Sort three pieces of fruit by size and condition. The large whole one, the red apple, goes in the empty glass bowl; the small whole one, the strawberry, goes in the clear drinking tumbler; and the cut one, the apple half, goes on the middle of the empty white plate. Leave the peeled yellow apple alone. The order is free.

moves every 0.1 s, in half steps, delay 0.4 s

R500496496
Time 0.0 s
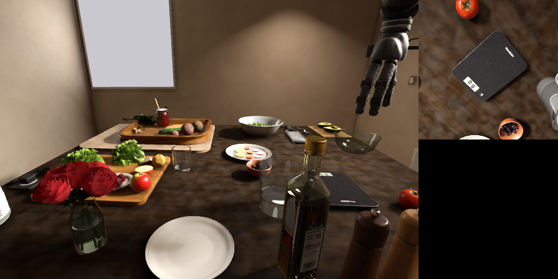C518 R616522403499600500424499435152t500408677i515590678m485590678e697409335

hold
R499498498
R499500498501502502500
R500500500501504502500
R500500500501506502500
R501502502502506504500e515526504
R501506502500508504500e521534503
R502508504500510504500
R502508504501512506500e519532502
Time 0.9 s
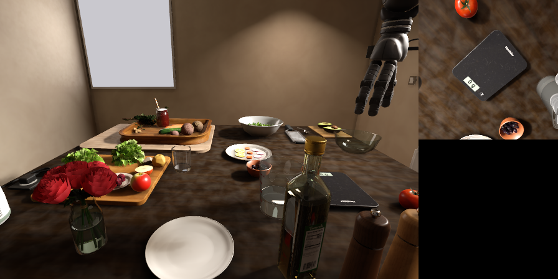C518 R616523404499600500423499436152t500408677i515590678m485590678e698410335

R500508504501512506500e523540502
R498510505501512506500e522544505
R496514506501514506500e520544506
R494514507500516509500e520548506
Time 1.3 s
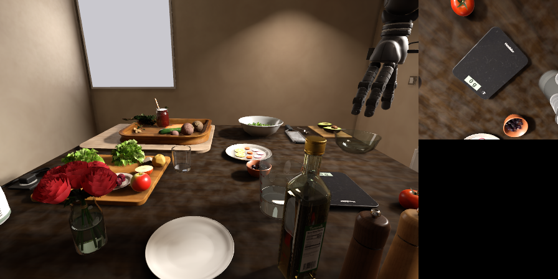C518 R617525405495600500419496442152t500408677i515590678m485590678e702416335

R493514508500516509500e521552508
R491516509500514509500e519554508
R486518509500516509500e517558512
R483518510500516509500e515558513
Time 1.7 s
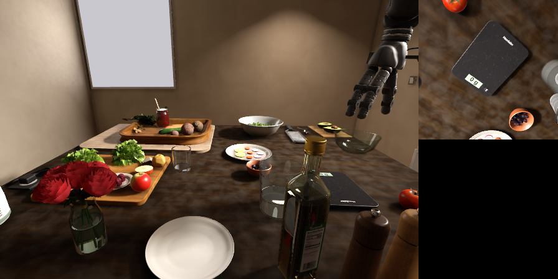C518 R616528407489599501413490452152t500408677i515590678m485590678e706425336

R481520511498516510500e511558515
R476520511498518510500e509562515
R473520513498518510500e506560517
R468520513496518511500e503562521
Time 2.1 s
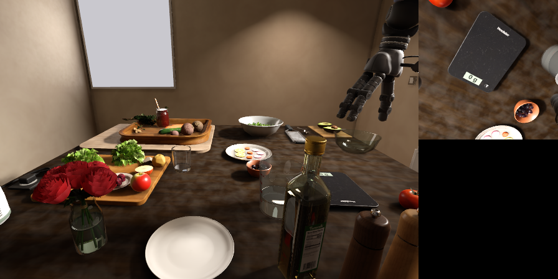C518 R613532410483599502409485461152t500408677i515590678m485590678e710437338

R464520513496516511500e499562522
R459520512495516509500e495560527
R458518513495516509500e492558526
R453514513497516508500e490558527
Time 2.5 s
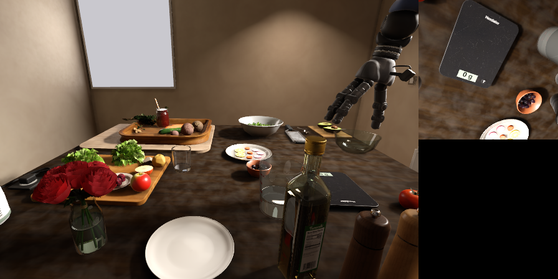C518 R608537413476597502406477473152t500408677i515590678m485590678e712450342

R448514511495514509500e487554528
R446510512495514509500e481550531
R443512511495514509500e479550530
R437506512497514508500
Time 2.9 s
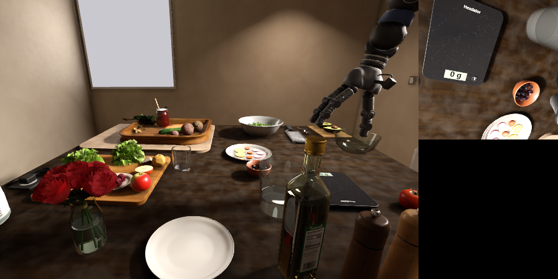C518 R599542417469595501406470486152t500408677i515590678m485590678e710464349

R438506509496512506500
R436500510496512506500
R434498511497510508500e469532532
R434496509496510506500e467526533
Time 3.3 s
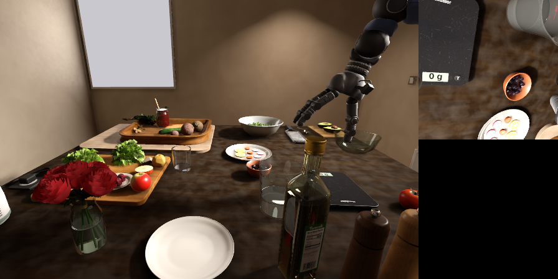C518 R587545420463593501407463497152t500408677i515590678m485590678e704475356

R436494506496510506500e465522534
R432490506496510506500e463522533
R435488507497508504500e462516531
R438488505497508504500
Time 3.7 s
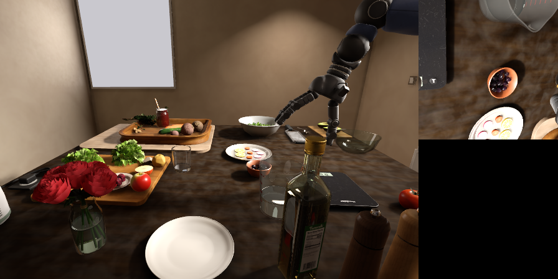C518 R573545423459591502409459506152t500408677i515590678m485590678e696483364

R442486503497508504500
R444484502499506503500e464512526
R445482501499506503500e464504526
R447482501499506503500e468502522
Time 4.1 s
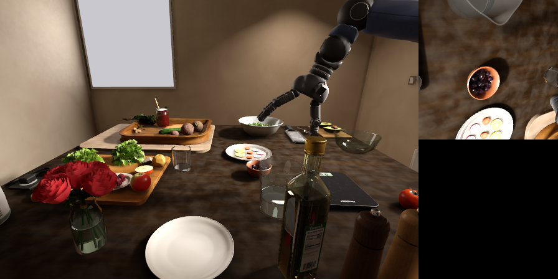C518 R559544425456590502411457513152t500408677i515590678m485590678e687487372

R453484500499506503500e468502522
R455482499e471502518
R460482499501504502500e473498517
R463484497501504502500e477502513
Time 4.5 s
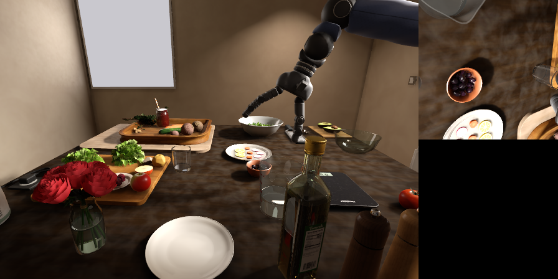C518 R547541426455589502412455518152t500408677i515590678m485590678e678488378

R468486497e479500512
R471486496500502500500e481496511
R477486498
R481488498501502502500
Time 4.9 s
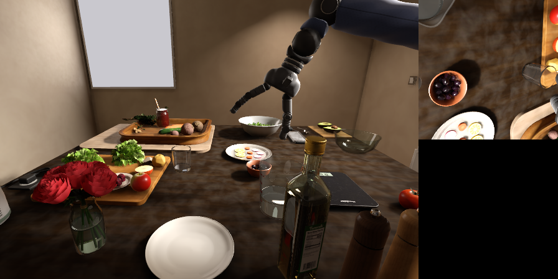C518 R538538427454589503414454522152t500408677i515590678m485590678e672488382

R485492496501502502500
R491494495
hold
hold
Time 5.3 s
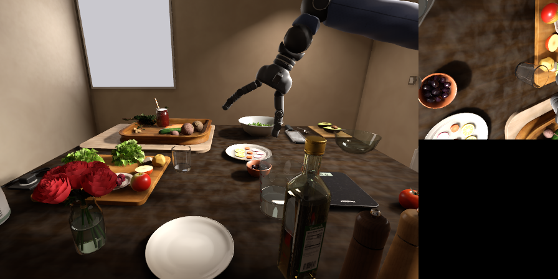C518 R532536427454589504414454523152t500408677i515590678m485590678e668488384

hold
hold
R500494496
R499492494
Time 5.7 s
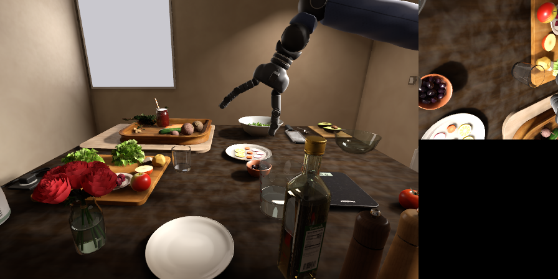C518 R530535427453588504415453523152t500408677i515590678m485590678e667488384

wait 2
R496498495t500501500i500499500m500499500
R480500494497504499500t500509500i500491500m500491500e489494505
R457504494496506500500t500512500i500488500m500488500e472486515
R428508492494510501500t500511500i500489500m500489500e454478524
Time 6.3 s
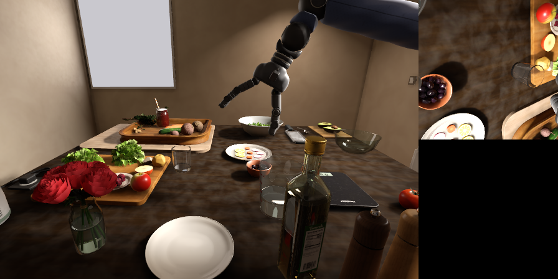C518 R530535426453588504415453523152t500408677i515590678m485590678e667488384

R405512490494514501500t500509499i500490499m500490499e439472529
R393512489492516502500t500507500i500489500m500489500e421482535
R390514488492516502500t500506500i500489500m500489500e412502535
R393514489492516502500t500506500i500489500m500489500e410514529
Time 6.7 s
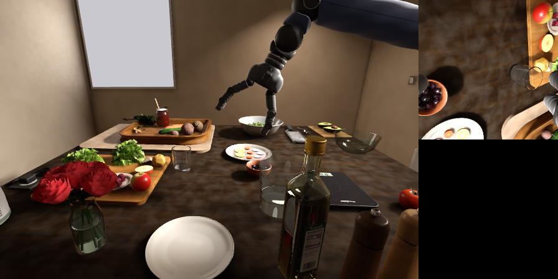C518 R522536426453588503416454529136t500420677i515578679m485578679e660485388

R391514489492516502500t500507500i500489500m500489500e406518526
R390514488493516503500t500507500i500489500m500489500e409512523
R392520487492514502500t500508500i500489500m500489500
R393512489492514502500t500508500i500488500m500488500
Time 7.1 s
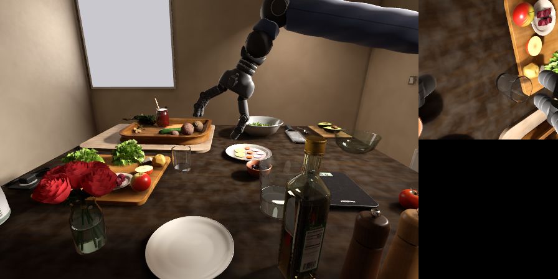C518 R499540424454589503420457541115t500428677i515566678m485566678e641483395

R390512488492516502500t500509500i500488500m500488500
R390516488493516503500t500509500i500490500m500490500
R391516489493516503500t500509500i500495500m500495500
R393516489492516502500t500509500i500497500m500497500e402510500
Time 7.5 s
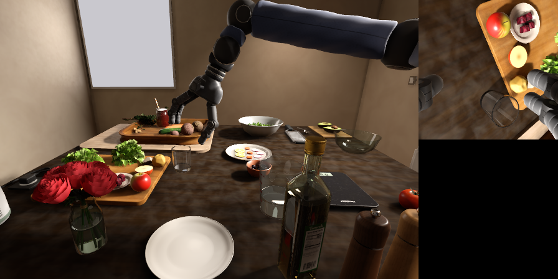C518 R475544422453588502425460553093t500437677i515553678m485553678e619485400

R393514489492516502500t500511500
R393512489493516503500t500502499i500496499m500496499
R391516489492516502500t500508499i500491499m500491499
R391516489492516502500t500502500i500499500m500499500
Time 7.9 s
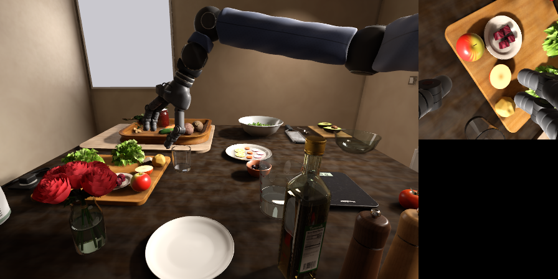C518 R451548420453588501433463564074t500448677i515544678m485544678e597488401

R393516489495516503500t500509499i500496499m500496499
R393516489495518503500t500501500i500504500m500504500e395506474
R394514490492518502500
R391514489492516502500i500504501m500504501
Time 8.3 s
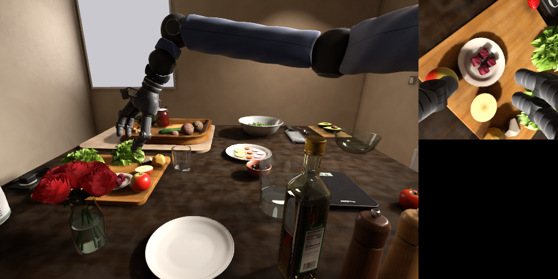C518 R427551419452588500441468574060t500455676i515538678m485538678e574490398

R391516489495516503500
R391518489495516503500
R394520490492516502500
R394520490492516502500
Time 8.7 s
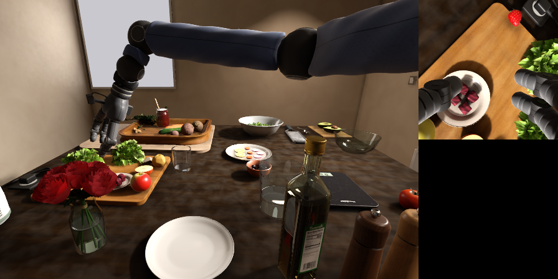C518 R404555417452588500450473583062t500457676i515541678m485541678e550491391

R400522490495516503500
R413522490496514502500
R432524492496512502500e384482404
R453520494498510501500e404480413
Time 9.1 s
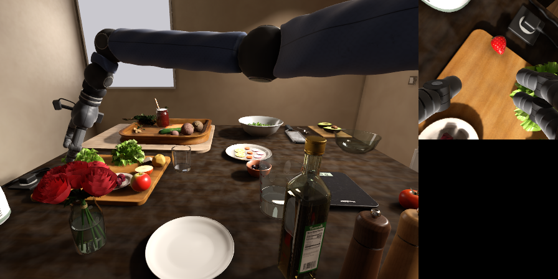C518 R380560415451587499460479589063t500457676i515542678m485542678e524490377

R475512499501506502500e433492432
R493504499e460500457
Re476502474
hold
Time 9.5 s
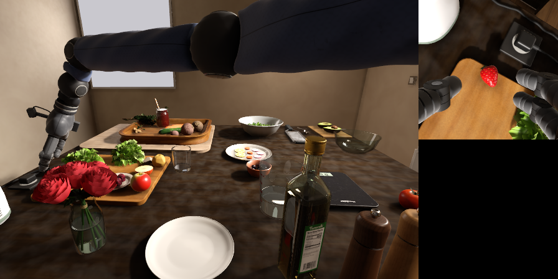C518 R364566414451587499468483593063t500457676i515542678m485542678e502487360

R506498493
R503498492t500503500i500496500m500496500
R498510492t500505500i500495500m500495500
R492518493500502500500i500495500m500495500e438506430
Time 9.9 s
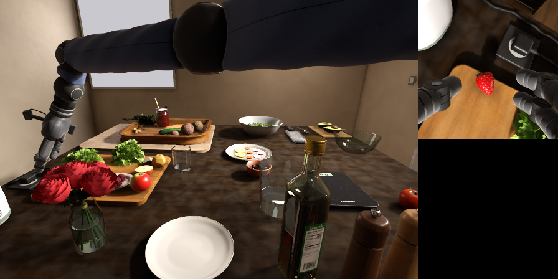C518 R363566414450587500469483594063t500457676i515542678m485542678e499486357

R488520493t500504499i500496499m500496499
R490528494503500501500t500500501i500499500m500499500
R497550493t500505499i500496499m500496499e495538485
R502562495t500500501i500500501m500500501e508540503
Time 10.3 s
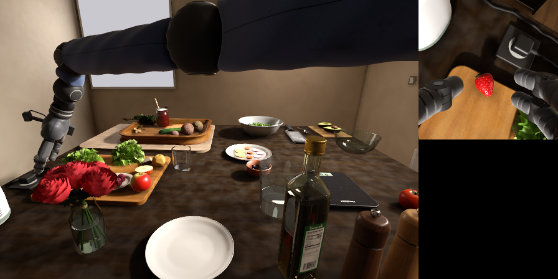C518 R361569415450587499470483594055t500461676i515538678m485538678e493487350

R506556493e506536504
R507542492i500501500m500501500e505530502
R506528490t500499500e504524500
R506510493e499518494
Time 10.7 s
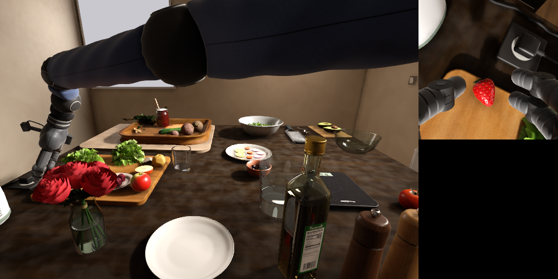C518 R358580415450587500469483594050t500463676i515536678m485536678e489491345

R507504492e496516491
Re495516489
R506504495
hold
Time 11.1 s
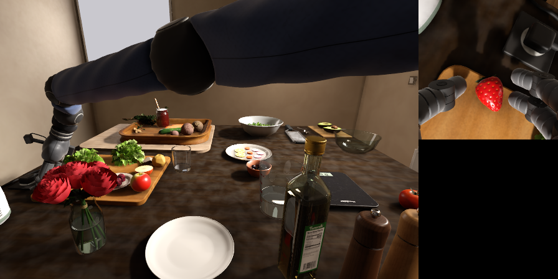C518 R358585415450587500470483594051t500463676i515536678m485536678e491494346

R506504493503500501500
Rt500498501
hold
hold
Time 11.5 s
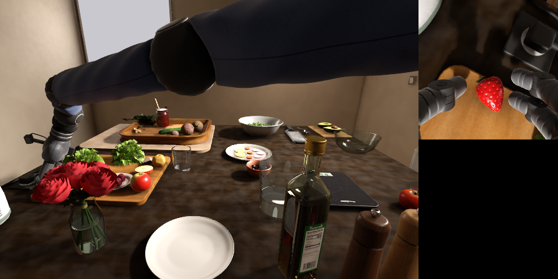C518 R358585415450587499470483594051t500463676i515536678m485536678e491494346

R506506495t500504500i500495500m500495500
R507508497
R508510498t500504500
R509510500t500504500i500496500m500496500
R509510500t500504500i500496500m500496500
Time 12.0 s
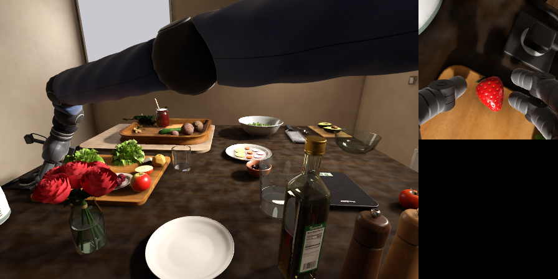C518 R358585415450586500470483594051t500463676i515536678m485536678e491494347

Ri500496500m500496500
R506510499t500504500i500496500m500496500
Ri500496500m500496500
Ri500496500m500496500
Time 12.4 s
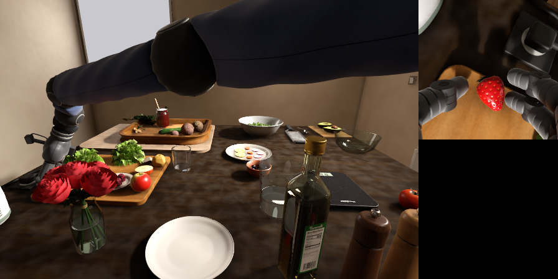C518 R358585415450586499470483594041t500466676i515530678m485530678e491495346

Rt500499500i500496500m500496500
Ri500496500m500496500
Ri500496500m500496500
Rt500498501i500496500m500496500
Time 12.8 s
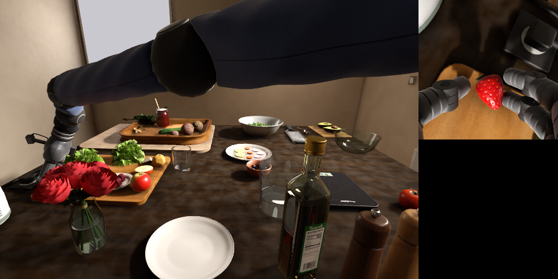C518 R359585415450586499470483594036t500468676i515526678m485526678e491495346

Rt500498501i500496500m500496500
Ri500496500m500496500
Ri500496500m500496500
Ri500496500m500496500
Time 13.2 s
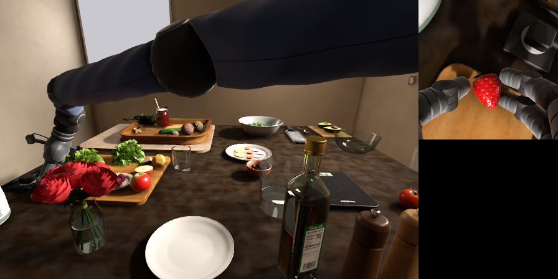C518 R358585415450586499470483594032t500467675i515521678m485521678e491495346

Ri500496500m500496500
Rt500498501i500501500m500495500
Rt500501500i500499499m500499499
Rt500502500i500498499m500499499
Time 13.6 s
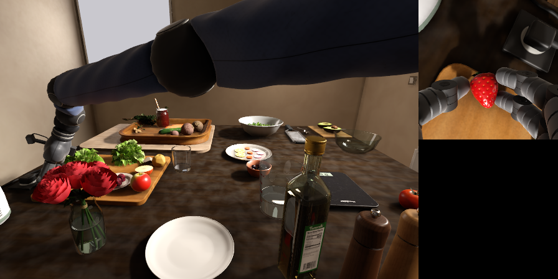C518 R358585415450586499470483594028t500467676i515517678m485517678e491495346

hold
Rt500503500
R507496497e491512486
R508478498e488506479
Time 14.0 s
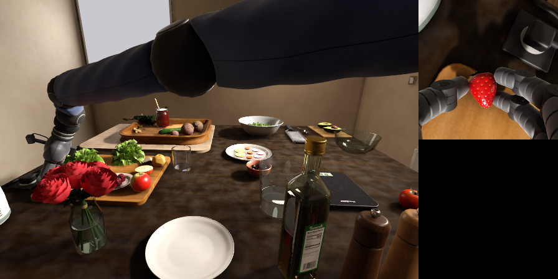C518 R358585415450586499470483594027t500466676i515516678m485515678e491495346

R517452499504498498500e496482497
R534426502505496496500t500501500e525454539
R557416508503492492500e553436570
R581426517502488490500t500502500e568440578
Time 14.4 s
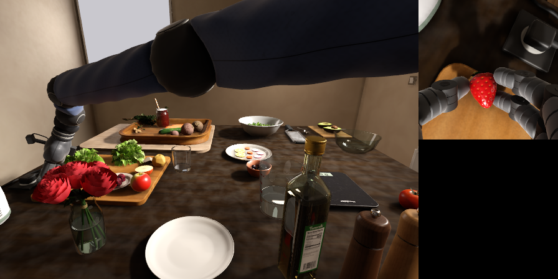C518 R359585416450586500470483594026t500467676i515516678m485515678e490495345

R595444524503486488500m500498500
R600460528503484488500t500503500
R599470526502482486500i500498500
R603474531503482483500t500504499
